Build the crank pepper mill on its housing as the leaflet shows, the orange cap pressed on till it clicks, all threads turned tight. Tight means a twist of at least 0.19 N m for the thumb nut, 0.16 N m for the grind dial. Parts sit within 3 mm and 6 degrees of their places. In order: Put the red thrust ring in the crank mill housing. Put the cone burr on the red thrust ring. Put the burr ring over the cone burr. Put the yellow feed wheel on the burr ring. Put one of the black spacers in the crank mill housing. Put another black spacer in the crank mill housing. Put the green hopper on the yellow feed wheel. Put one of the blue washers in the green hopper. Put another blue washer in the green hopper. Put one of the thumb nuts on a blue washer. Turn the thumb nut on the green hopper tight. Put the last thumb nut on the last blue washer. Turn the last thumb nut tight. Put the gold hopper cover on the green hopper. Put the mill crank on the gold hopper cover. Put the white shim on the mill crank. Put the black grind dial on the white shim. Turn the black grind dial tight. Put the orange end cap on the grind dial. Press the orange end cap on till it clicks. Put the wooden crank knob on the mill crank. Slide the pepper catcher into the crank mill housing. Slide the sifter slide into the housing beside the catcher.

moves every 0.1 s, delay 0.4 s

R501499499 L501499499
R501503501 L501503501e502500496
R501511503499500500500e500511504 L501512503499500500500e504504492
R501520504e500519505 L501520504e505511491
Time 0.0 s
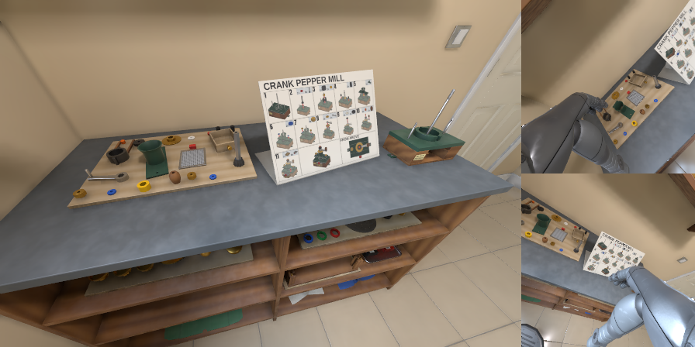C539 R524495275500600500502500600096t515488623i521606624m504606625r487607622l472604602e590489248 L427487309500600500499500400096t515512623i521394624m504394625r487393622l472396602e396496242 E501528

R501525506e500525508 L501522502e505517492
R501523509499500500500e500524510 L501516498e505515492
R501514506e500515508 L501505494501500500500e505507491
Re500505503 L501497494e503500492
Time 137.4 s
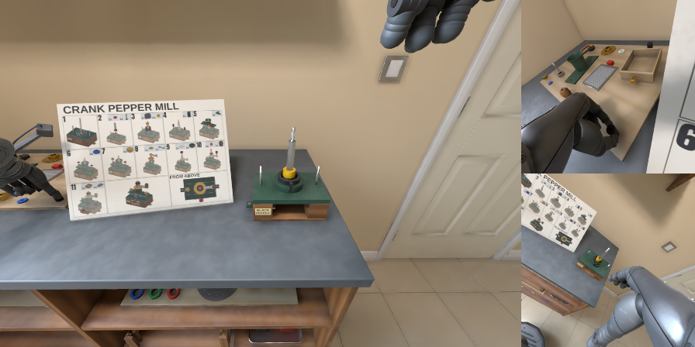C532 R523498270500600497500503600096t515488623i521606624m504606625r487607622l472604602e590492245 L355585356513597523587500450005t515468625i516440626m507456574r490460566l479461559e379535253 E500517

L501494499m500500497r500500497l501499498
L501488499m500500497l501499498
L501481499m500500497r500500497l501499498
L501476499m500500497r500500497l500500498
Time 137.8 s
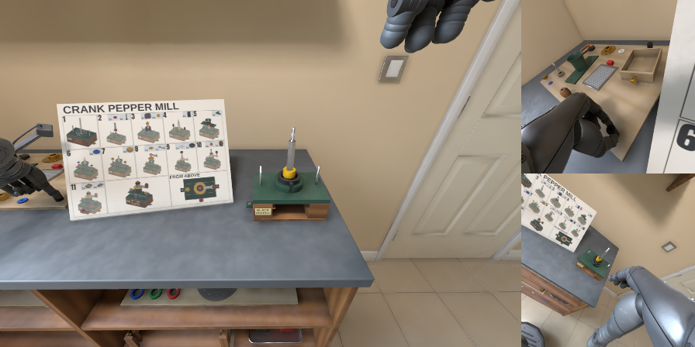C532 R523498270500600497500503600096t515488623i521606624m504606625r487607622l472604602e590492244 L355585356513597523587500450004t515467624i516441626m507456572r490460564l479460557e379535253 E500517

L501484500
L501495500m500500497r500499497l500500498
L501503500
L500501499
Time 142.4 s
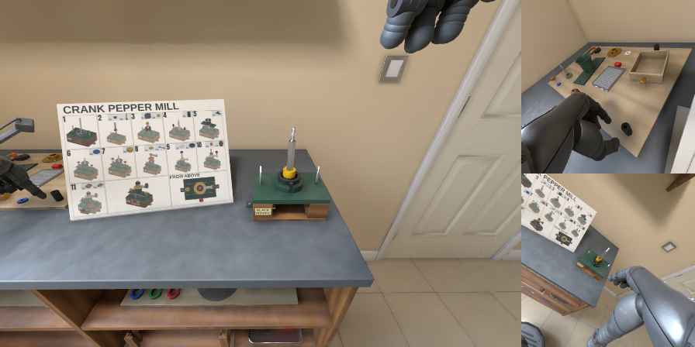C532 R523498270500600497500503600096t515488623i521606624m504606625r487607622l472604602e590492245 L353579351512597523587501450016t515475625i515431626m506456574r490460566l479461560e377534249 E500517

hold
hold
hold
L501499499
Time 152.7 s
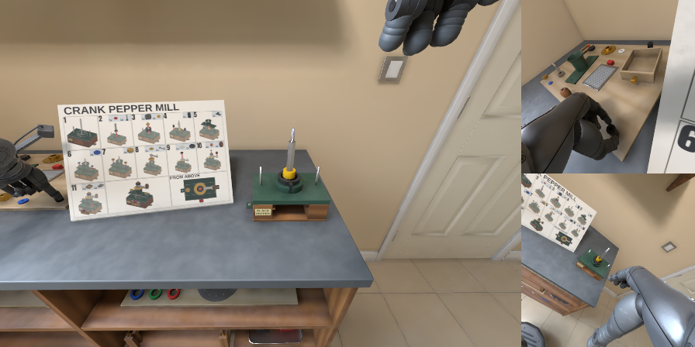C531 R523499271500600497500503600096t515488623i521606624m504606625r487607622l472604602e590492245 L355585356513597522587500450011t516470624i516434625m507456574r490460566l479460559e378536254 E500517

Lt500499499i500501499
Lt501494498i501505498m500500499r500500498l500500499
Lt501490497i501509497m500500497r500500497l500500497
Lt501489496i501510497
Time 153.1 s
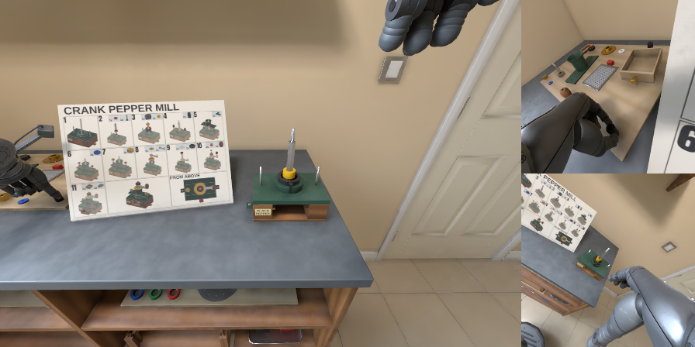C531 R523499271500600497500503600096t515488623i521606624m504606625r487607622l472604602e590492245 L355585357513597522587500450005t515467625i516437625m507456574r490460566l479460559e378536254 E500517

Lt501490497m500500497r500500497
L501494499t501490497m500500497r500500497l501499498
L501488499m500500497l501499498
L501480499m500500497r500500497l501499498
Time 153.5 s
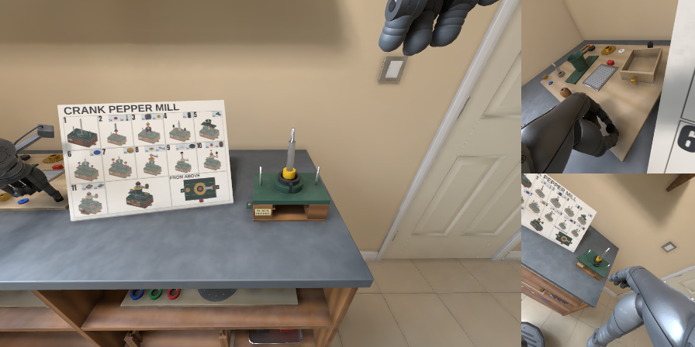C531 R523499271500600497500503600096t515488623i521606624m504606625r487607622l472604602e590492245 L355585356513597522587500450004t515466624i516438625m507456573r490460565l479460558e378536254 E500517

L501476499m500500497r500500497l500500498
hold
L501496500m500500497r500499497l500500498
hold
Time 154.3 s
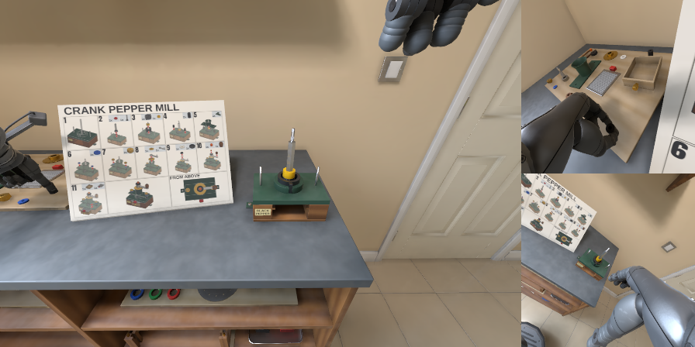C531 R523499271500600497500503600096t515488623i521606624m504606625r487607622l472604602e590492245 L355578357513597522587500451003t515465624i515439625m507456566r490460559l479459553e379533254 E500517

L501507498r500499499l500500499
L501515498501500500500
L501518497
L501512498
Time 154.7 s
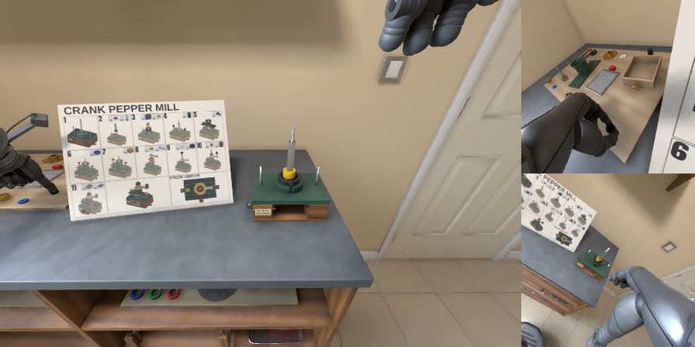C531 R523499271500600497500503600096t515488623i521606624m504606625r487607622l472604602e590492245 L355579357513597522587500450004t515465624i515439625m507455563r490458557l478458552e379534254 E500517

L502506498
hold
L501499499
hold
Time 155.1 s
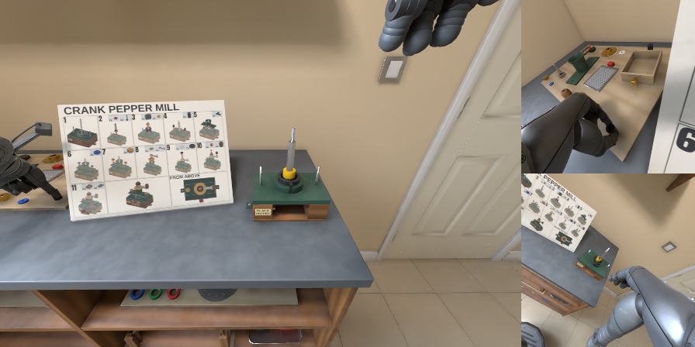C531 R523499271500600497500503600096t515488623i521606624m504606625r487607622l472604602e590492245 L355584356513596523587500450004t515465624i515439625m507455563r490458556l478459551e378535253 E500517

hold
Lt501495499i501505499
Lt500499500i500500501
Lt500501500i500499500
Lt500501500i500498500
Lt500502499i500498499
Lt500503500i500497500
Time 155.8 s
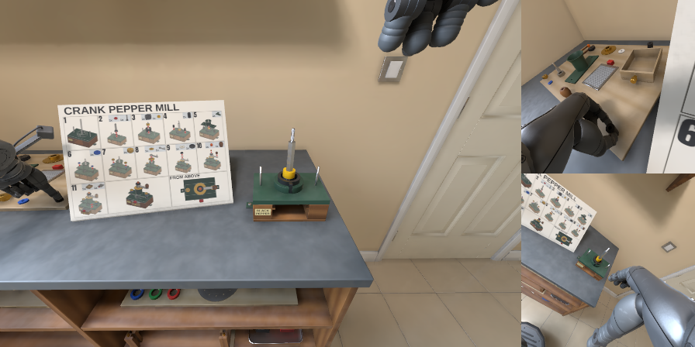C531 R523499271500600497500503600096t515488623i521606624m504606625r487607622l472604602e590492245 L355586356513596523587500450005t515466624i515437626m507455563r490458556l478459551e378536253 E500517

Lt500507500i500495500m500501504r500500503l500501503
Li500497500m500502507r500501504
Lm499502507r500503504l501502506
Lm499500507r500501505
L500494498i500499500m500500502l500500503
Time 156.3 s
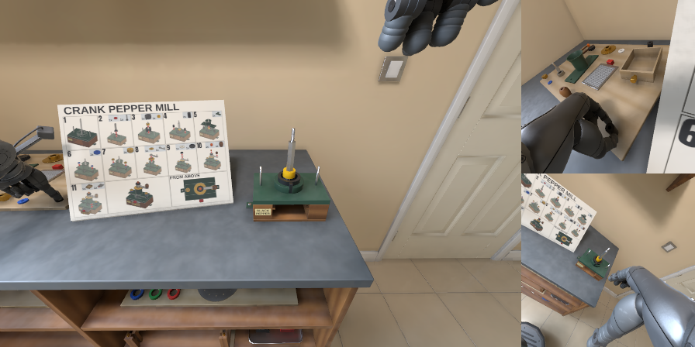C531 R523499271500600497500503600096t515488623i521606624m504606625r487607622l472604602e590492245 L355586356513596523587500450011t515470624i515434625m507455563r490458556l478459551e378536253 E500517

L498488495m500500502r500500504l500500502
L496485489m500500502r500500502l500500502
L493486483r500500502
L493490484r500500502
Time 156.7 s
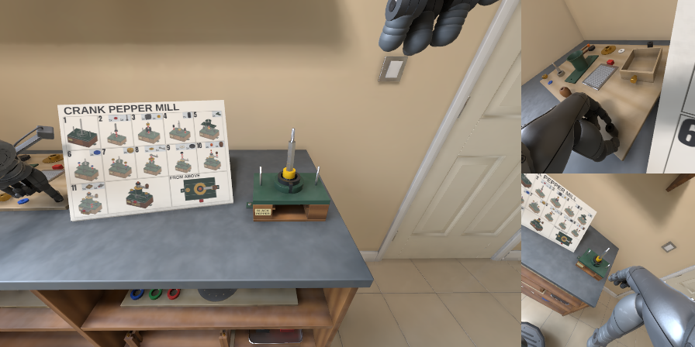C531 R523499271500600497500503600096t515488623i521606624m504606625r487607622l472604602e590492245 L355585356513596523587500450015t515474624i516432625m506457572r490460563l478461557e378536253 E500517

L496494491m500500501l501500501
hold
hold
L501498499
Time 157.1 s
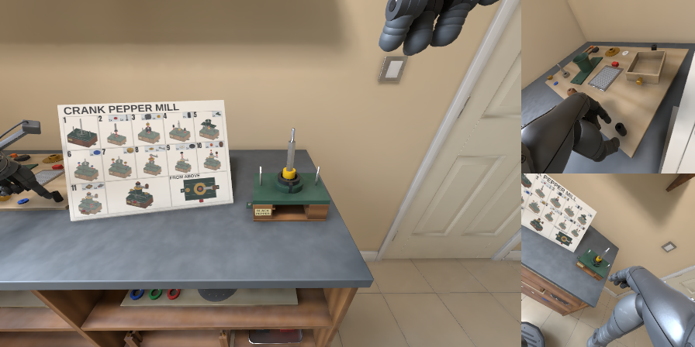C531 R523499271500600497500503600096t515488623i521606624m504606625r487607622l472604602e590492245 L353581351513596523587500451015t515474624i516431625m506457573r490460565l478461559e376535248 E500517

L502497500
L508492505
L515488512
L517491514
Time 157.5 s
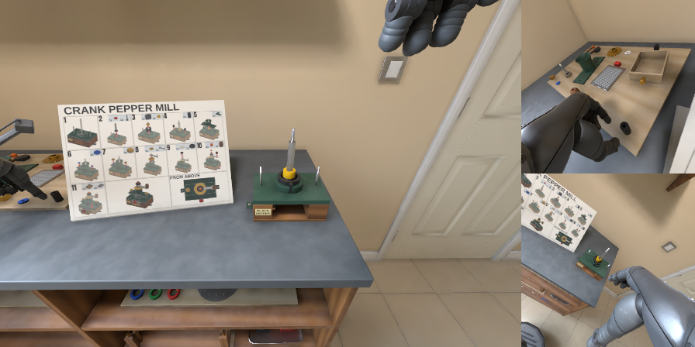C531 R523499271500600497500503600096t515488623i521606624m504606625r487607622l472604602e590492245 L352580351513596523587500450015t515474624i516431625m506457574r490460566l479461560e375535248 E500517

L514498511499500500500
L508501506
hold
hold
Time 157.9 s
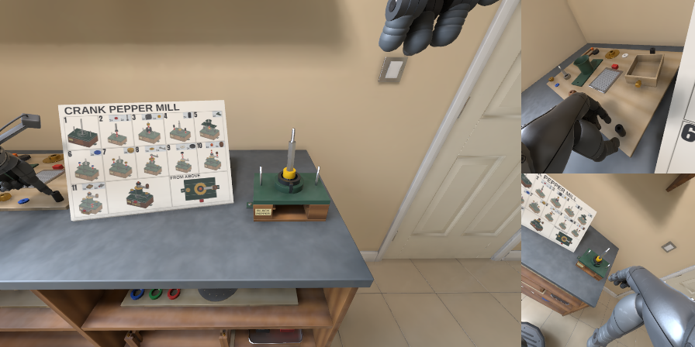C531 R523499271500600497500503600096t515488623i521606624m504606625r487607622l472604602e590492245 L356578355513596523587500450015t515474624i516431625m506457574r490460566l479461560e378533252 E500517

hold
hold
L495506499
L489514498
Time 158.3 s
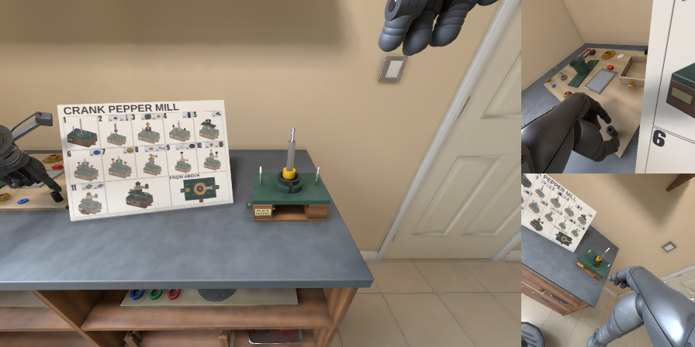C531 R523499271500600497500503600096t515488623i521606624m504606625r487607622l472604602e590492245 L358578356513597522587500450015t515474624i516431625m506457574r490460566l479461560e380532254 E500517

L490518498
L496514499
L500507499
hold
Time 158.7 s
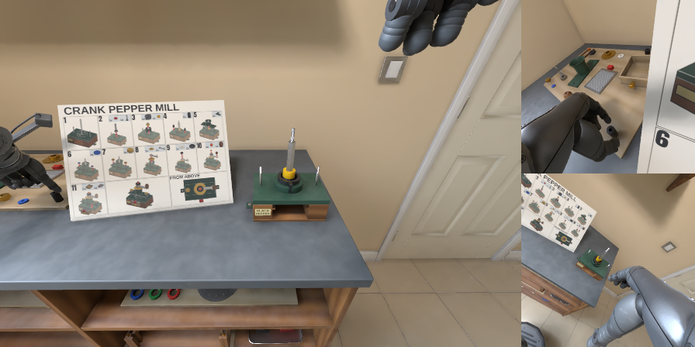C531 R523499271500600497500503600096t515488623i521606624m504606625r487607622l472604602e590492245 L356581356513597522587500450015t515474624i516431625m506457574r490460566l479461560e379534254 E500517

L501498499
hold
hold
hold
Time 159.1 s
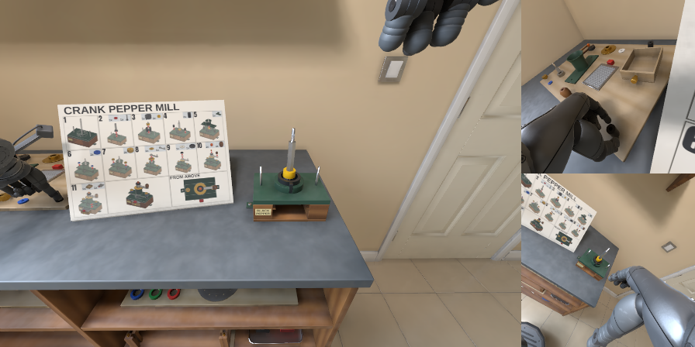C531 R523499271500600497500503600096t515488623i521606624m504606625r487607622l472604602e590492245 L355585356513597522587500450015t515474624i516431625m506457574r490460566l479461560e379535254 E500517

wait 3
L501498500t500496500i500503500
hold
hold
Lt500497500i500503500
Lt500497500i500503500
Li500503500
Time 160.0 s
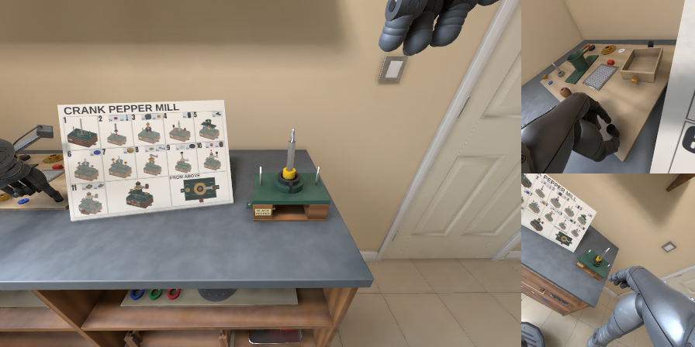C531 R523499271500600497500503600096t515488623i521606624m504606625r487607622l472604602e590492245 L355585357513597522587500450013t515473624i516432625m506457574r490460566l479461560e379535254 E500517

Lt500497500i500503500
Lt500497500i500503500
Lt500497500i500504500
Lt499500500i499500500
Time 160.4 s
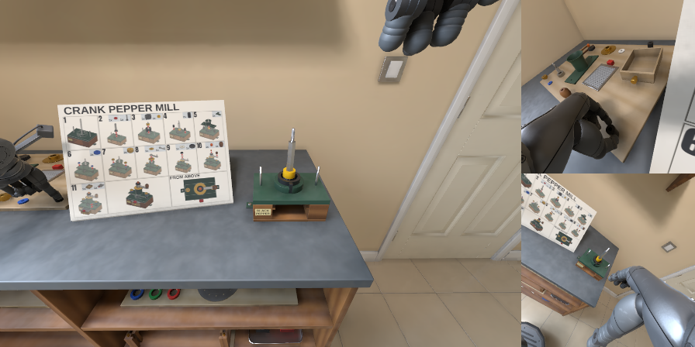C531 R523499271500600497500503600096t515488623i521606624m504606625r487607622l472604602e590492245 L355585357513597522587500450008t515469624i516435625m506457574r490460566l479461560e379535254 E500517

Lt500496499i500504499m500500499r500500499l500500499
Lt500491497i501508497m500500497r500500497l500500497
Lt501489497i502510497
Lt501490497m500500497r500500497
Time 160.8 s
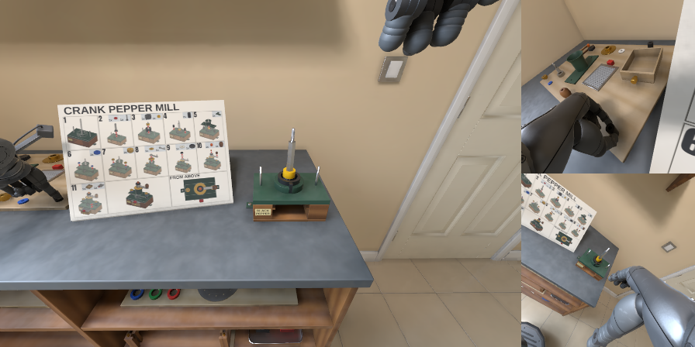C531 R523499271500600497500503600096t515488623i521606624m504606625r487607622l472604602e590492245 L355585357513597522587500450005t516467624i516438625m506457574r490460566l479461560e379535254 E500517

L501496499t501489497i501510497m500500497r500500497l501499498
L502492499i501510497m500500497l501499498
L502485499m500500497r500500497l501499498
L502477499t501490497m500500497r500500497l500500498
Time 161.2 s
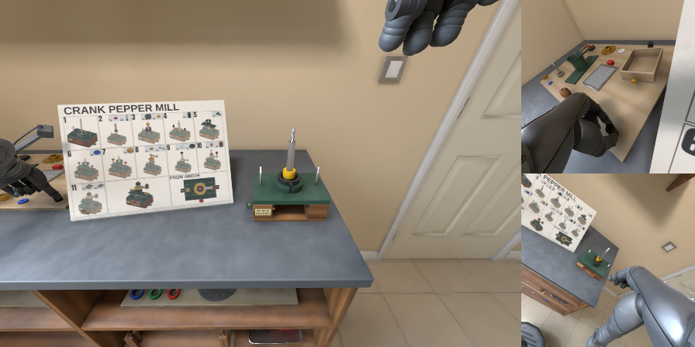C531 R523499271500600497500503600096t515488623i521606624m504606625r487607622l472604602e590492245 L355585357513597522587500450003t515466624i516439625m506457572r490460564l479461557e379535254 E500517

L501479499
L502490499m500500497r500499497l500500498
L501501499
L501502500
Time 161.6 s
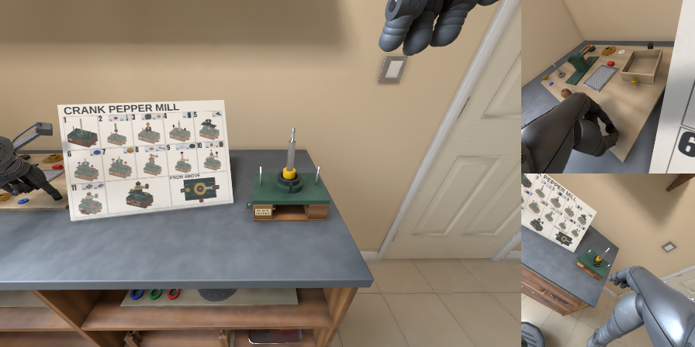C531 R523499271500600497500503600096t515488623i521606624m504606625r487607622l472604602e590492245 L355582357513597522587500451003t515466624i515439625m507457568r490460561l479460555e379534254 E500517

Lm500499498r499499499l500499499
hold
hold
L502506498504500502500m500499499r500499499l500499499
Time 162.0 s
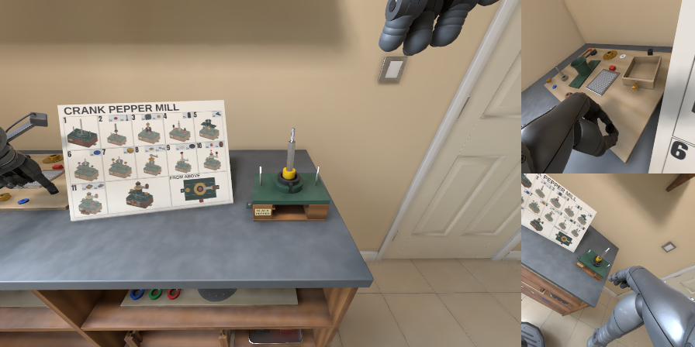C531 R523499271500600497500503600096t515488623i521606624m504606625r487607622l472604602e590492245 L355579357513597522587500450003t515466624i515439625m507456565r490459558l479460553e379533254 E500517

L502514497507500503500
L503517497506500502500
L502511498
L502506499
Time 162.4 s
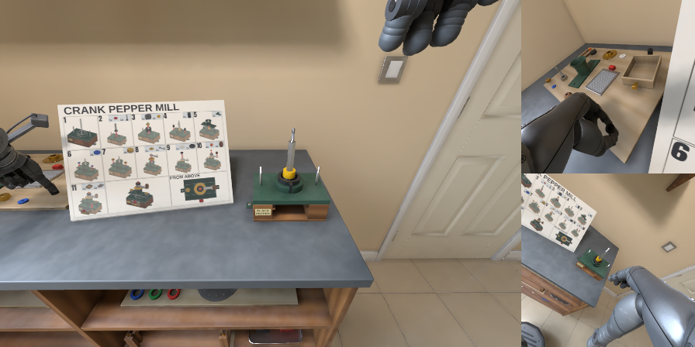C531 R523499271500600497500503600096t515488623i521606624m504606625r487607622l472604602e590492245 L355579357513597522587500450004t515466624i515439625m507456563r490458557l478459552e380533254 E500517

hold
hold
hold
hold
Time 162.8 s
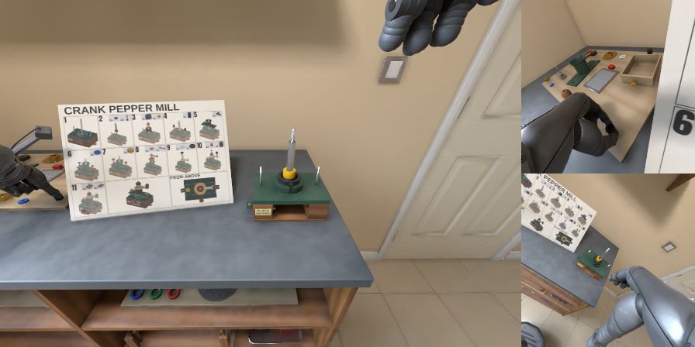C531 R523499271500600497500503600096t515488623i521606624m504606625r487607622l472604602e590492245 L356585357511595529587505451004t515466624i515439625m507455562r490458556l478458551e377535251 E500517

hold
hold
hold
hold
